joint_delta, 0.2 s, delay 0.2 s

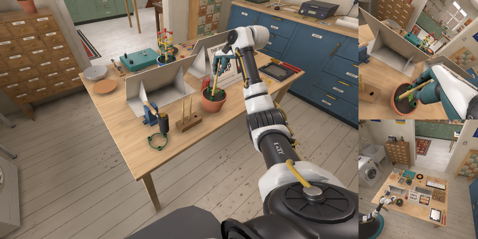R joints 48 41 75 44 -86 -11, 581 -509 265, 5 4 -100, 100 5 5, 2, tips 14 38 125, 24 54 126, 7 55 125, -10 42 58, -22 41 53. Torso joints 371. Base. Head -27 47. Camera 74 -42 671, 59 -31 -74, -45 -89 1

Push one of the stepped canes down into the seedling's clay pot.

R487501501504512500498t502507498i498494498m500497499r500500501l500500500 B500500500
